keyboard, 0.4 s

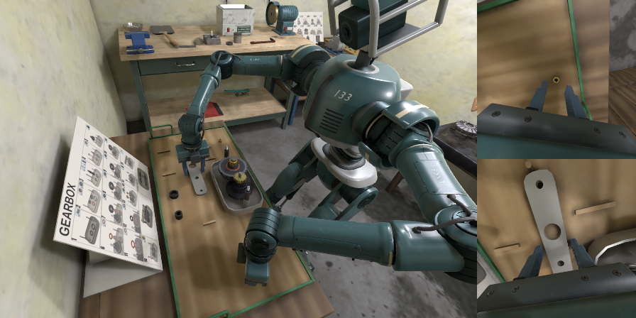R -126 649 629, 0 100 0, 93 0 37, 54. L 76 602 239, 0 100 0, -10 0 -100, 34. Base. Camera 676, 4 68 73, 100 -7 0

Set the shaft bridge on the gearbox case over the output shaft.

R> x23
